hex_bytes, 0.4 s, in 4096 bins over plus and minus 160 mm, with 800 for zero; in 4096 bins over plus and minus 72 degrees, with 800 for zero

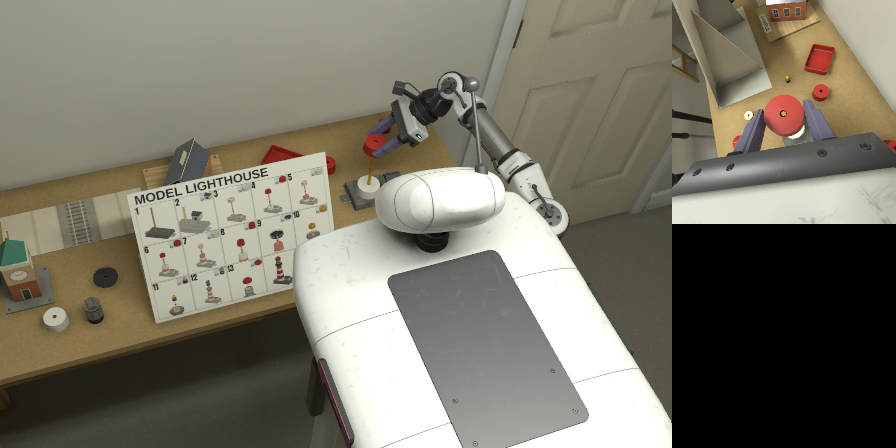R 193 1363 1278, -70 71 -12, -16 0 99, 52. Base. Camera 1548, 6 79 61, 100 -7 0

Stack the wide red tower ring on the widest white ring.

5577FEAAC8008008009D7800800800
